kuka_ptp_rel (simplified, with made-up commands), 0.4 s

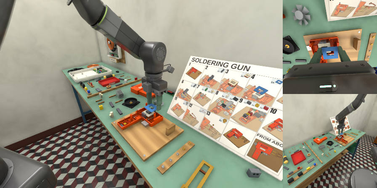R joints 29 51 76 0 53 6, 520 -331 91, 0 0 -100, -57 -82 0, 52. Torso joints 487. Base. Camera 49 -453 402, 83 31 -47, 33 -94 -5

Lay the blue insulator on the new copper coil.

PTP_REL {A1 -1.65, A2 0.76, A3 0.82, A4 0.13, A5 -2.03, A6 0.89}
GRIP(47.3)
